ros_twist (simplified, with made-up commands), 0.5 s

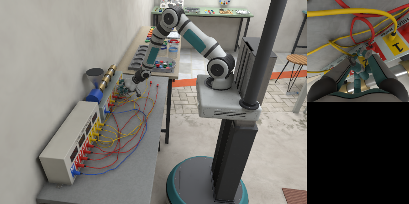R 663 -207 46, 71 -1 -71, 71 -1 71, 38, tips 0 28 100, 8 -2 147, 15 20 106, -17 21 107, -9 -2 147. Base. Camera 290 1096 872, 9 -82 -56, -99 -11 0

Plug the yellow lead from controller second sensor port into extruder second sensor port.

twist: {linear: {x: 0.017, y: -0.002, z: 0.003}, angular: {x: 0.00, y: 0.00, z: 0.00}}
gripper: {position: 0.038}
thumb: {thumb_x: 0.000, thumb_y: 0.000, thumb_z: 0.000}
index: {index_x: 0.000, index_y: -0.003, index_z: 0.001}
middle: {middle_x: 0.000, middle_y: 0.000, middle_z: 0.000}
ring: {ring_x: 0.000, ring_y: 0.000, ring_z: 0.000}
little: {little_x: 0.000, little_y: 0.000, little_z: 0.000}
cmd_vel: {linear: {x: 0.000, y: 0.000}, angular: {z: 0.000}}
